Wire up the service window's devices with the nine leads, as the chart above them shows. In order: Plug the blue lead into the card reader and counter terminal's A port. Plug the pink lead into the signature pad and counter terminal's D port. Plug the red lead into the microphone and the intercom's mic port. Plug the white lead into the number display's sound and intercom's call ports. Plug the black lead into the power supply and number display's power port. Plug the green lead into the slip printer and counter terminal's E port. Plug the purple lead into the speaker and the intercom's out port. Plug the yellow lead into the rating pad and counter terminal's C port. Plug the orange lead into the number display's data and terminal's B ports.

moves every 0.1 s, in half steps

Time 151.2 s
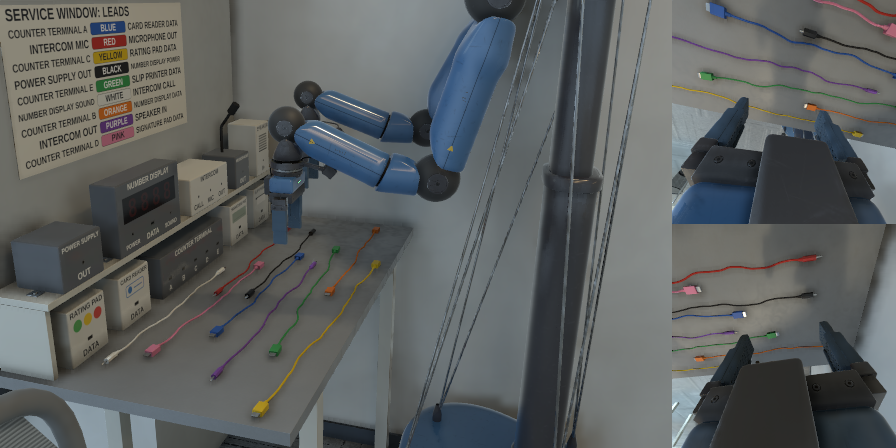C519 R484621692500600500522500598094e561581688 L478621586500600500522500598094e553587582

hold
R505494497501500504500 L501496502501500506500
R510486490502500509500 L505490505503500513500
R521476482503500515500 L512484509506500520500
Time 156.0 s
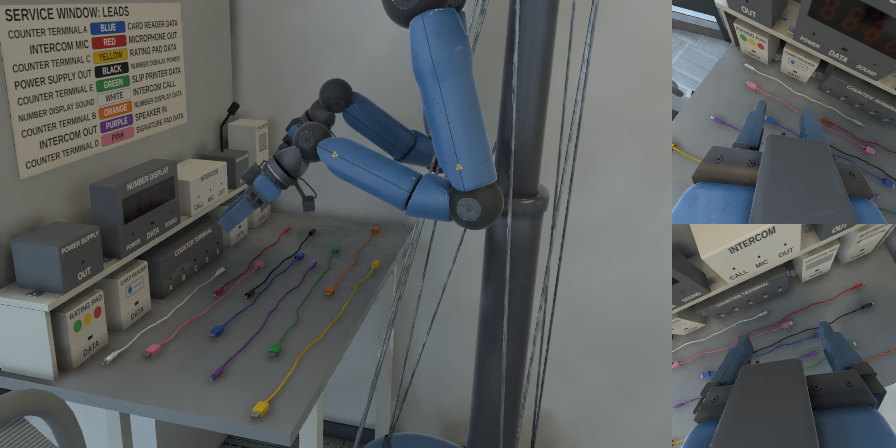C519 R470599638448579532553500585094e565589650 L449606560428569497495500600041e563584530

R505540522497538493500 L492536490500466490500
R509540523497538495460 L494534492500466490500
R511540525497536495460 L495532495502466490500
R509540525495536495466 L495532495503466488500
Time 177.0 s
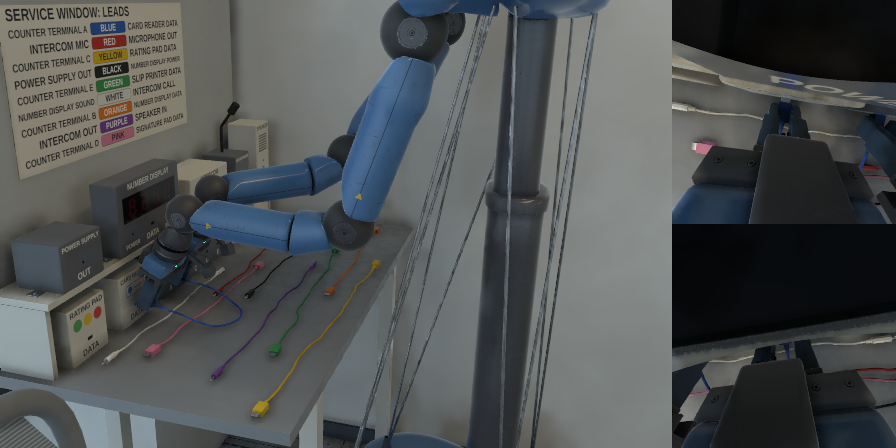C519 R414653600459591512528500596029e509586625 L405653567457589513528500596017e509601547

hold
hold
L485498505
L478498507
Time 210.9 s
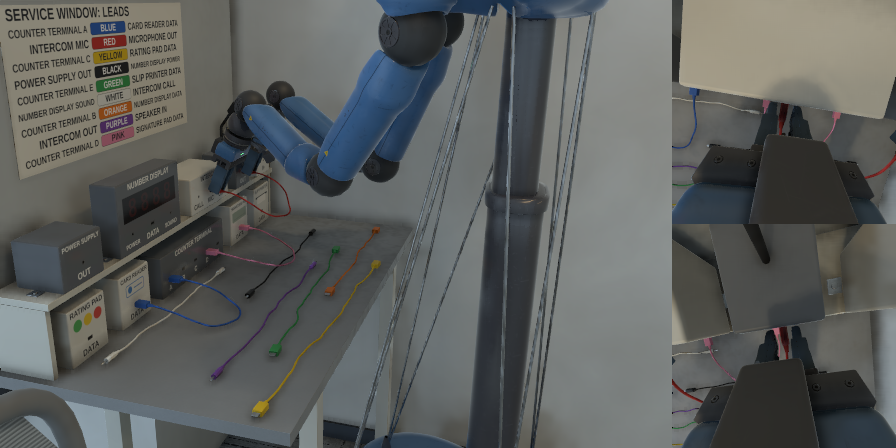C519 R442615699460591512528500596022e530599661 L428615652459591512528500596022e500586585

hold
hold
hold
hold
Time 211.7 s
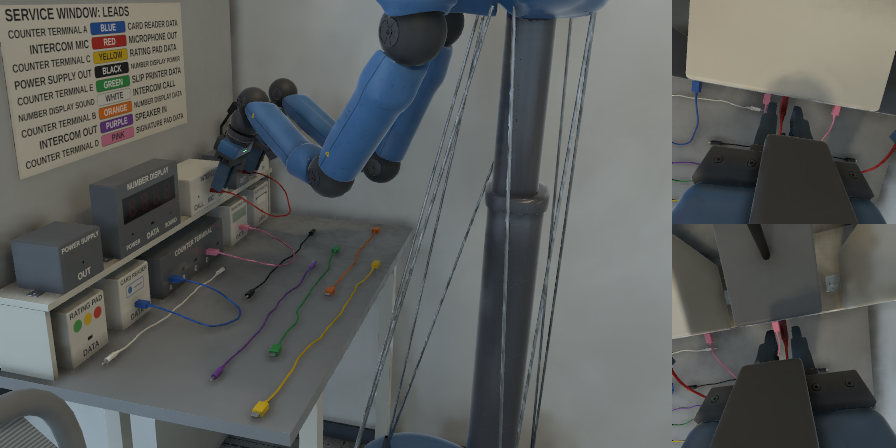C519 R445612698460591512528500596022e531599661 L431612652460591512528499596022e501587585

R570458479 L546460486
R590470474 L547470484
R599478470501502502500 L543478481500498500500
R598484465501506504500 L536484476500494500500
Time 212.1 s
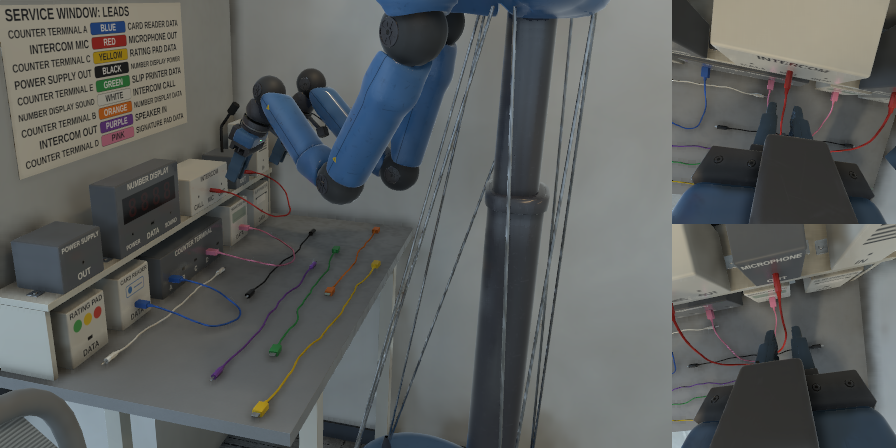C519 R464606692458590513529499596022e542602657 L441606648459590512527499596022e505590583

R583496451500514502500 L519496453500486500500
R561510438497524497500 L501508426502476499500
R531522435495532497500 L481520412502470499500
R508530438497536497500 L466526406502466499500
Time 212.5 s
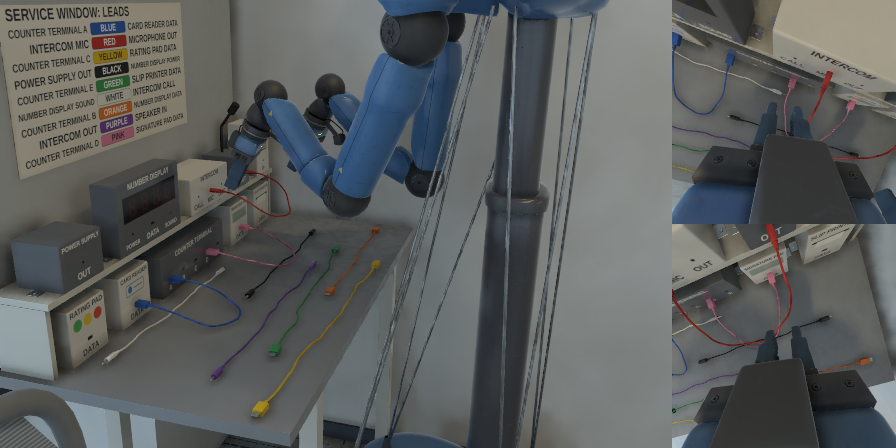C519 R475609680462590519547501588022e556605649 L440608632458591506509498600022e508594576

R495532441498538500500 L460530407502464499500
R493532443498538501500 L460530409502464500500
R493534443496536501500 L462530407502466500500
R495532443496536501500 L464528407502466500500
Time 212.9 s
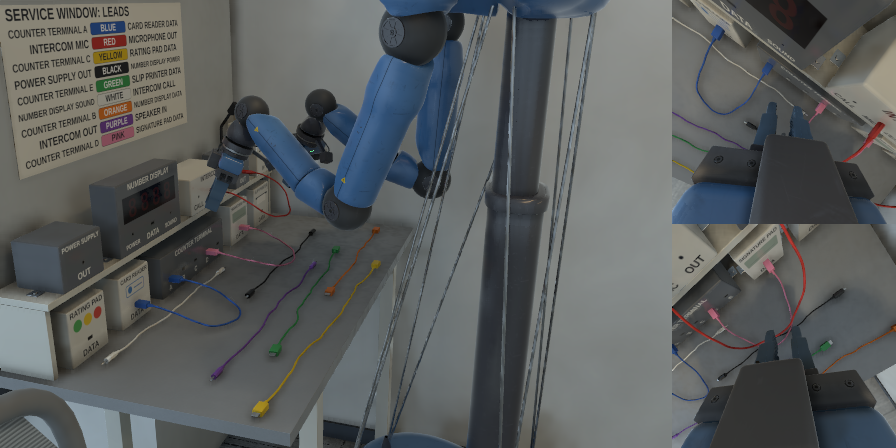C519 R474616667468591528570503571022e560605647 L431615611458591497482495598022e509598566

R495530443497536503500 L464528407502464500500
R493532441499536504500 L462530405501464502500
R493532441498536501500 L462530405503466503500
R493532443497538503500 L464530407504466501500
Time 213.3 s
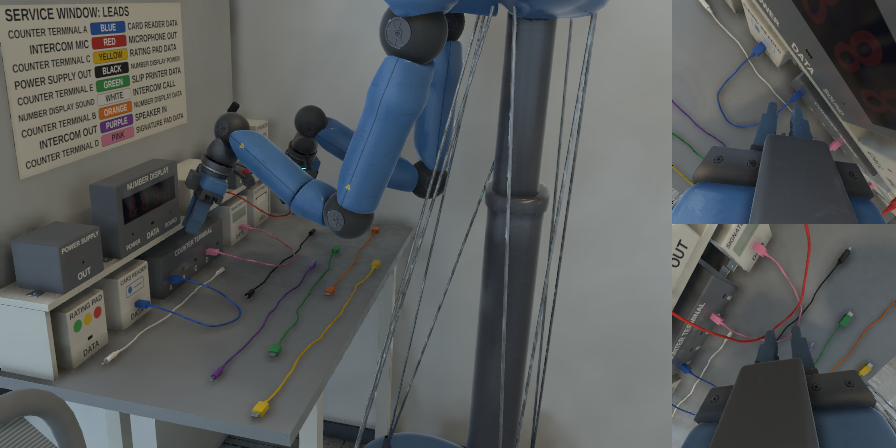C519 R472623654475590535587505549022e558605647 L423622590459591488457492590022e509600559

R493532441497538505500 L462528407501464502500
R493532441496536507500 L462528405501464502500
R493532441496534509500 L462530405501464502500
R492532439496534509500 L463530403501464502500
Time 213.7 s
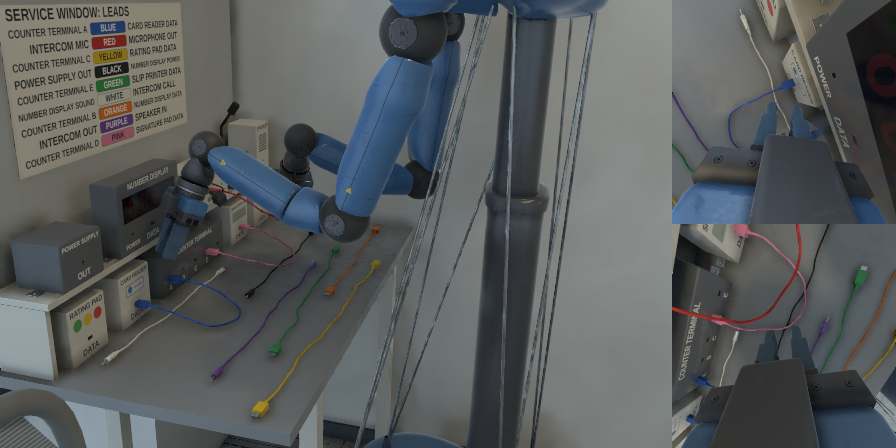C519 R470630641480590539597511523022e553605645 L414628569463590479434490574022e507600554

R492534437494534509500 L463528403501464502500
R492534437493534511500 L463528403501464502500
R492534437493534511500 L462530405501464502500
R492532439492536508500 L462530405501464504500
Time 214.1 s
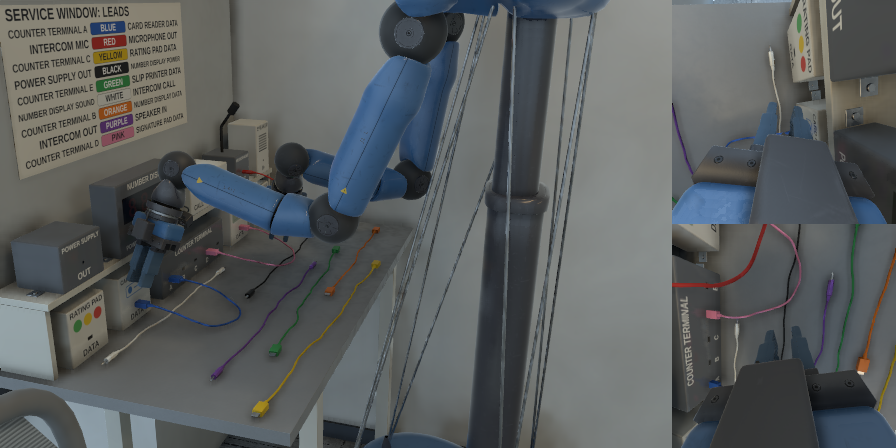C519 R469638627484590541598519497022e547604641 L406635548469590471416488553022e502598550

R489532440490536506500 L462528405501464504500
R482532445493534503500 L465530410501466502500
R457528465499532496500 L472532428500474502500
R431522488503528488500 L481536450500482502500
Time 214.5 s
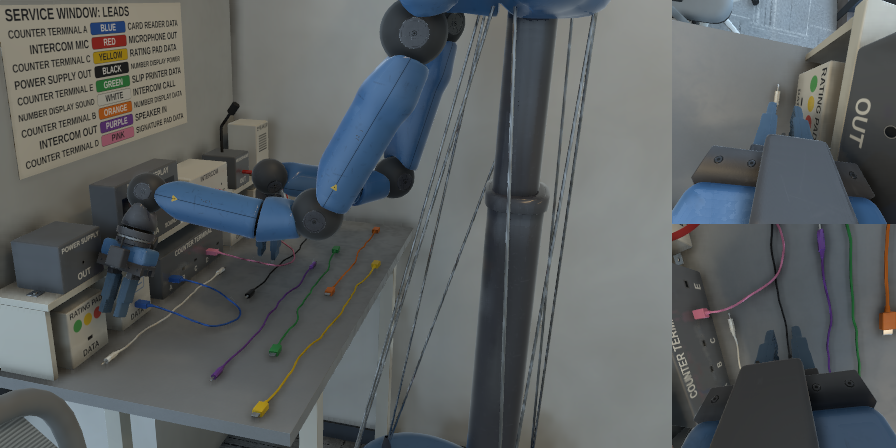C519 R461645618495591542594518471022e536601634 L399642530475590465407486533022e494595546

R411514510503518486500 L489534475500490502500
R404510525503508488500 L496530493
R401508530501502494500 L500528502
R405506529 L501526502
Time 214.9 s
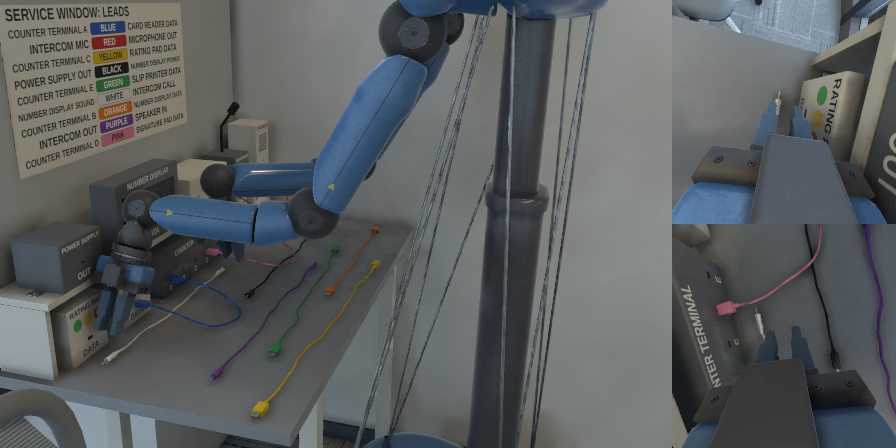C519 R443647622505590544593512465022e514590628 L398649528475590464406486530022e493595545

R420504525 L502522500
R439502517 L502516500
R465500508 L500508500
R489500504
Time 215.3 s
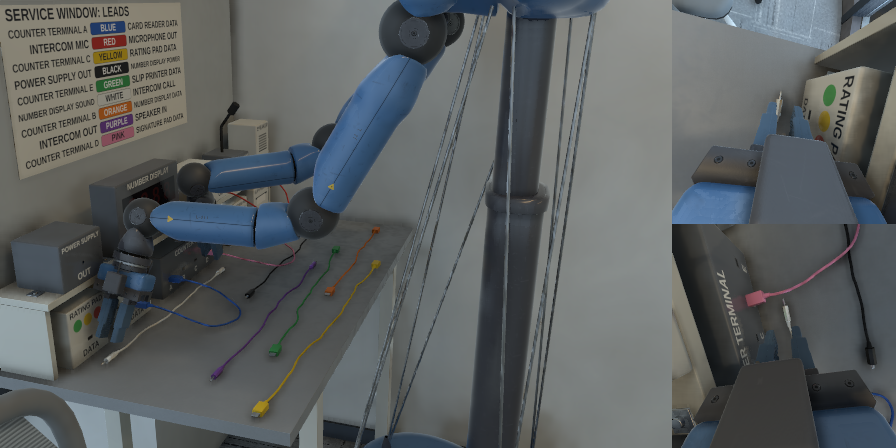C519 R429648626505590544593512466022e501580626 L398653528475590464406486530022e493595545

hold
hold
R500498500500500500500 L502498500
hold
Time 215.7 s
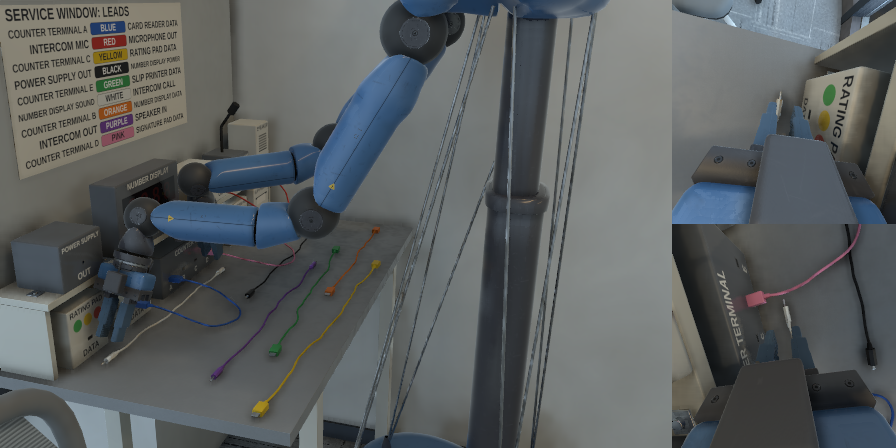C519 R429648626504590544593512466022e501580627 L398652528475590464406486530022e493595545

Re502518500 Le500516500
Re506530501 Le500526500
R502500500e504530501 Le500526500
Re502518500 L500498500
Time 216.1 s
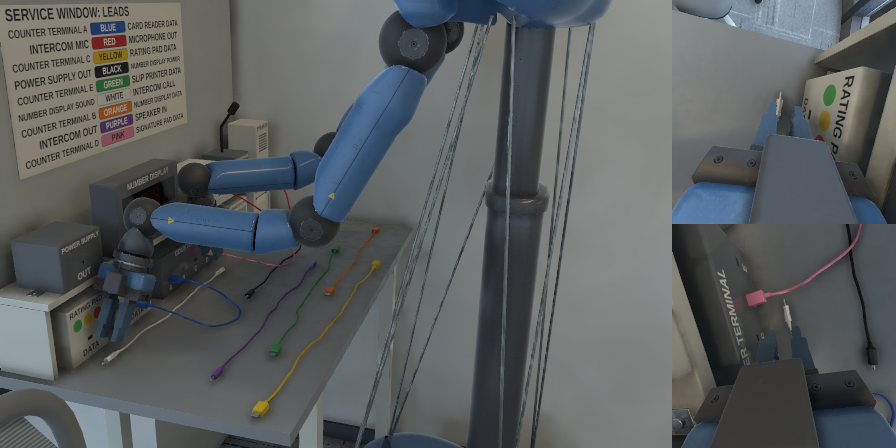C519 R429648626504590543593512466022e502585627 L398653528475590464406486530022e493599545

hold
hold
L500502500
L502516500500502500500
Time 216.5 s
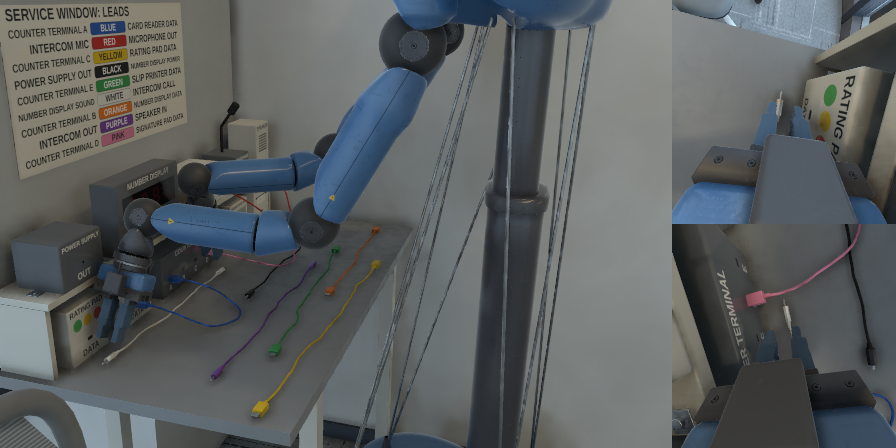C519 R429648626504590544593512466022e502586627 L398653528475590464406486530022e493600545

L504530501499504498500
L504534501
L500528500500502500500
L502522500
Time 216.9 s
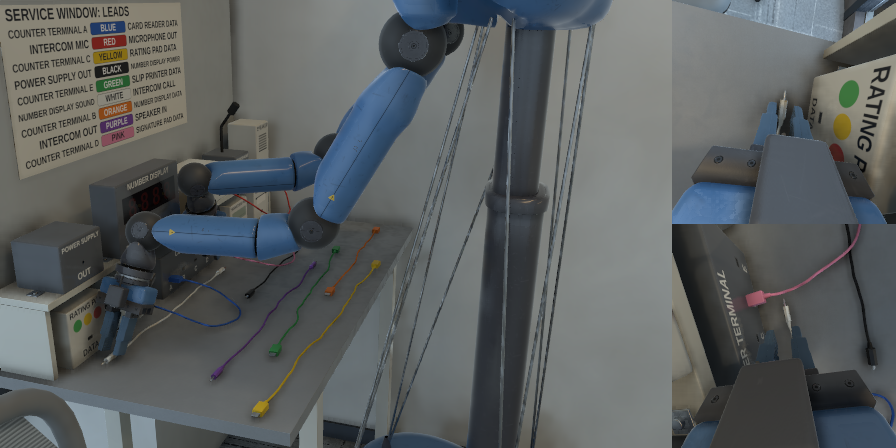C519 R429648626504590544593512466022e502586627 L399660528475590464406487532022e493600545

L502514500
L500506500
L500502500
hold
L500502500500500500478
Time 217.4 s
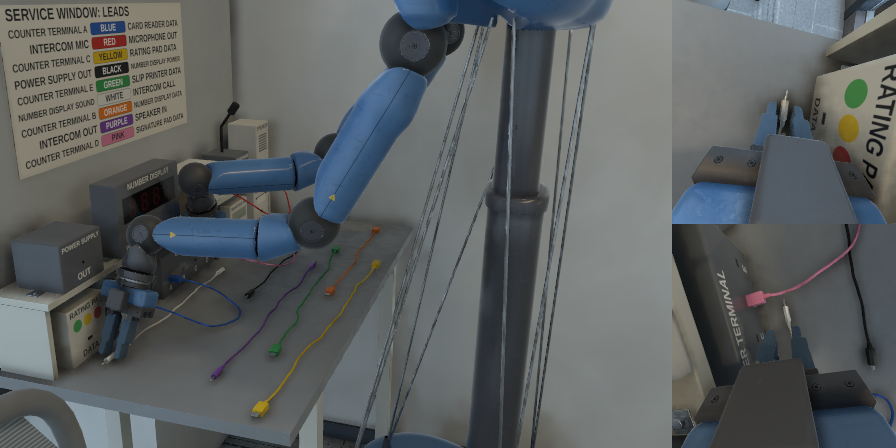C519 R430648626504590544593512466022e502586627 L399661529475590464406487532022e493600545

hold
hold
hold
hold
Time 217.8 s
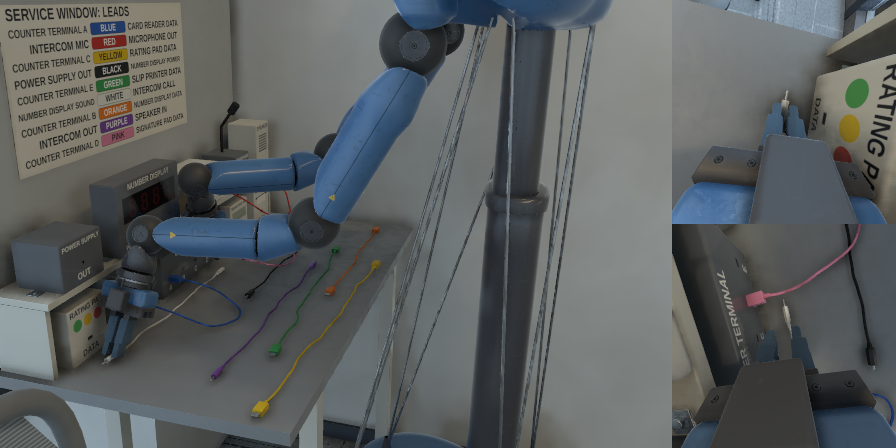C519 R430648626504590544593512466022e502586627 L399661529475590464406487532010e493600545

hold
L499498498
L496482491
L494466480500498500500
L493470470500496500500
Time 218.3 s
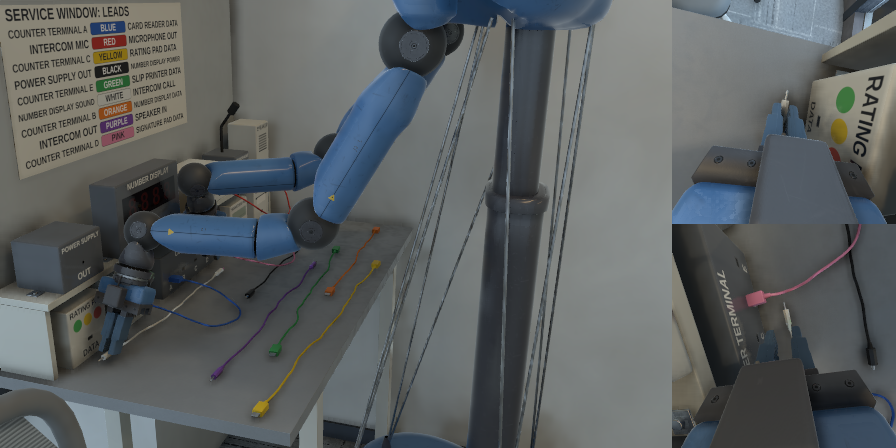C519 R429648626504590544593512466022e502586627 L398658526475590464406487532010e493600544

L490480463500494500500
L494490474
hold
hold
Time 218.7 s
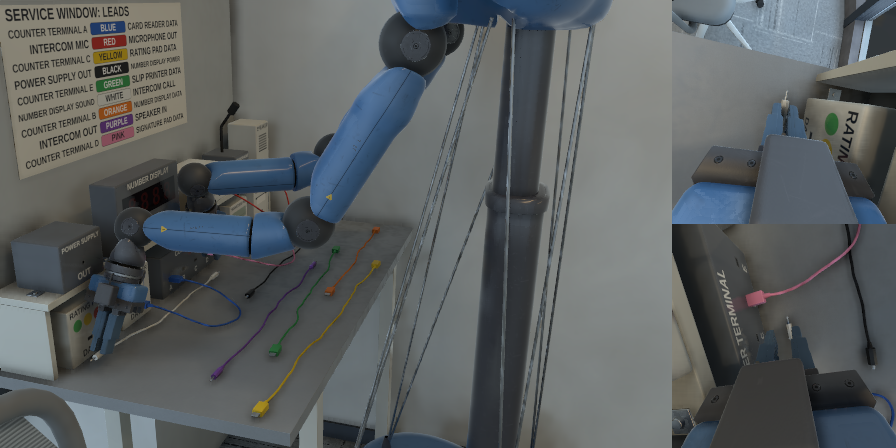C519 R429648626504590544593512466022e502586627 L397655521476590463405487530010e491599542

hold
hold
R502522499499496498500
R503546497497492493500 L500500500
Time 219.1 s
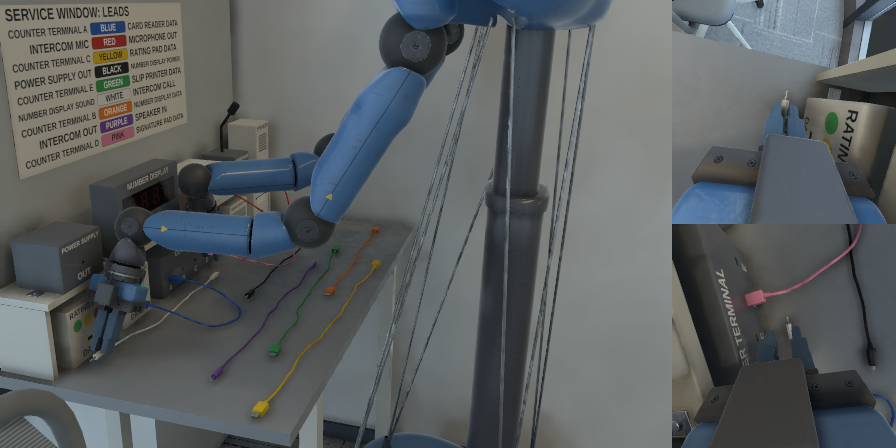C519 R430650626504590543594511467022e502586627 L397655521476590463405487530010e491599543

R503554497497492493500
R500550498499492496500
R500538500
R500522498
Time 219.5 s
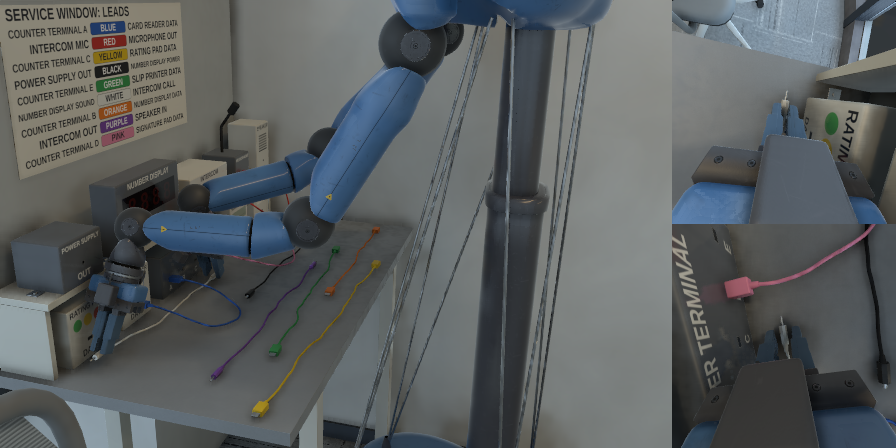C519 R430660626506590543596507472022e498582626 L397655521476590463405487530010e491599543

hold
R500502500
hold
R500502500500500500478
hold
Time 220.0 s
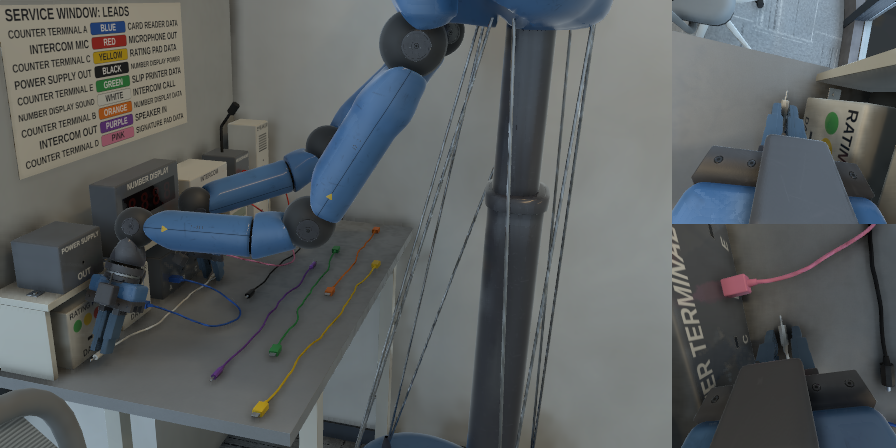C519 R430661625506590543596507472022e497581625 L397655521476590463405487530010e491599543

hold
hold
hold
hold
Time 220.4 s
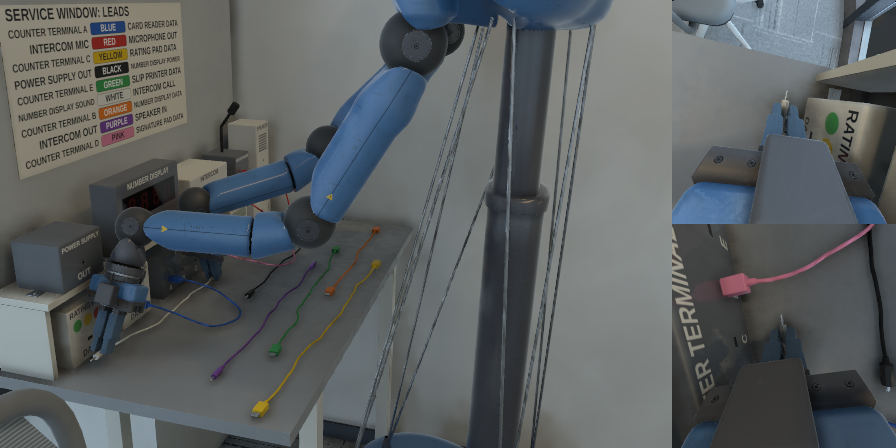C519 R430661625506590543596507472010e497581625 L397655521476590463405487530010e491599543

R500500502
R500490502
R500478500
R500466500
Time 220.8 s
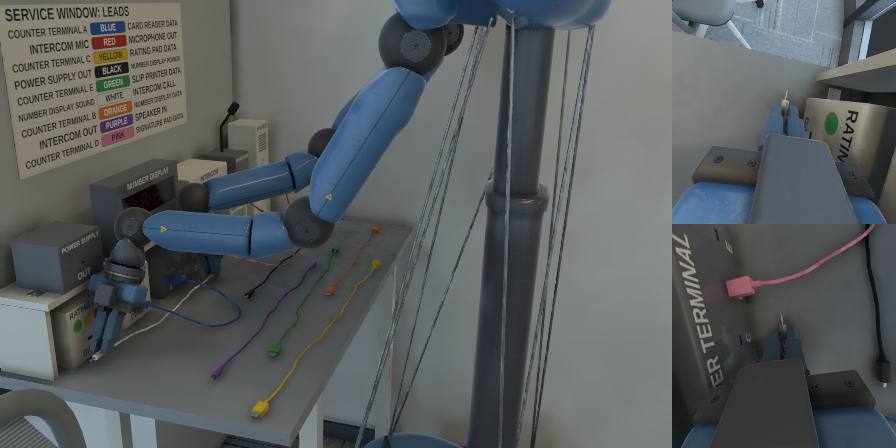C519 R430658625506590543596507472010e499583626 L397655521476590463405487530010e491599543

R502462500
R502474500
R502490500
hold
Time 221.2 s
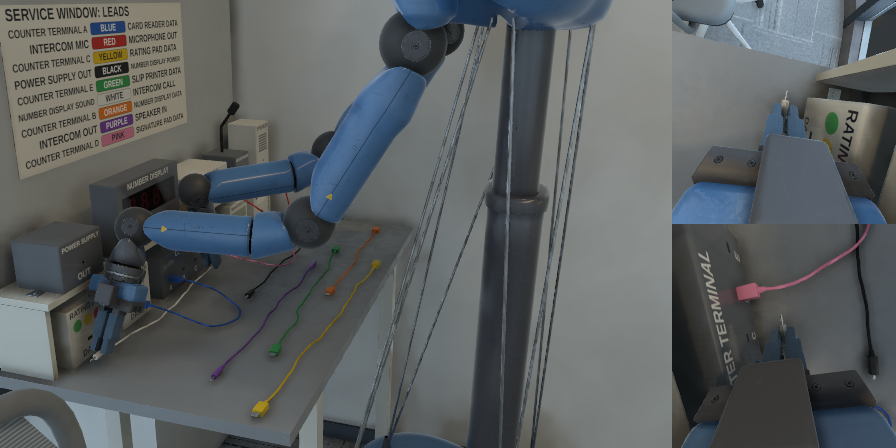C519 R430654625506590543596507472010e500585626 L397655521476590463405487530010e491599543

hold
R499492498 L526496496
R497484493 L555492492
R498478489 L581490488
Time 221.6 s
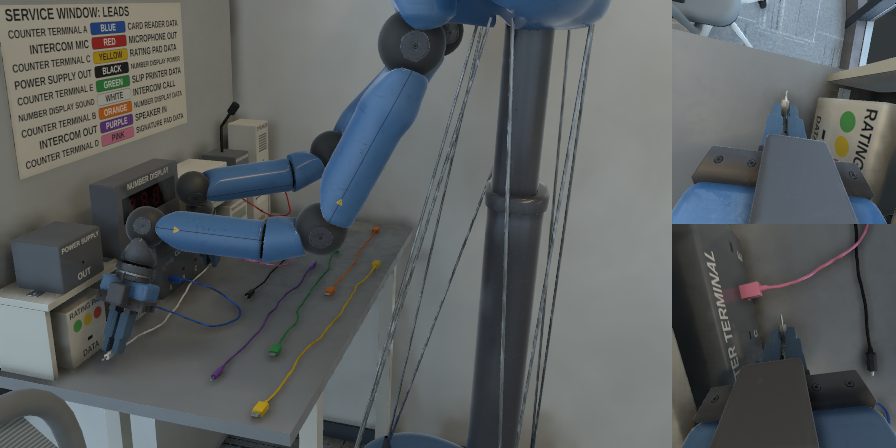C519 R429652625506590543596507472010e500584626 L404654520476590463405487530010e497601542

R499474487 L594488485
R499472487 L601488482
R497472487 L602488485
R498470489500496500500 L603486491498504500500
